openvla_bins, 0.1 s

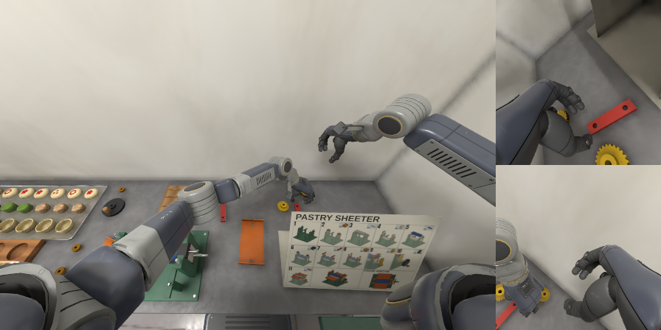R 268 -39 555, 0 67 74, -18 -73 66, 41, tips 15 19 125, 24 74 126, 6 75 126, -10 40 66, -21 39 59. L 228 155 729, 0 68 74, -100 -2 2, 41, tips 15 -19 124, 24 -74 126, 6 -75 125, -10 -40 66, -22 -39 60. Base. Head 0 48. Camera 1529, 0 -67 -75

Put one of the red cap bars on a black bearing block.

128 128 128 128 128 128 109 128 128 128 128 128 128 128 128 128 128 128 128 128 128 128 128 135 122 128 128 128 108 128 128 128 128 128 128 128 128 128 128 128 128 128 128 128 128 128 128 128 128
